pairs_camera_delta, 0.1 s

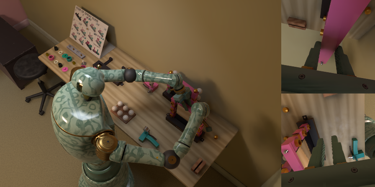R 310 207 1502, 4 59 81, -69 60 -41, 15. L 297 85 1641, 45 79 41, 69 -60 41, 29. Base. Camera 1641, -3 -59 -81

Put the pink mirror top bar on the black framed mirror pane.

R: position x=+0 y=+0 z=+0 | L: position x=-1 y=+1 z=+1 grip=-29 | base forward=+0 left=+0 turn_left=+0.0
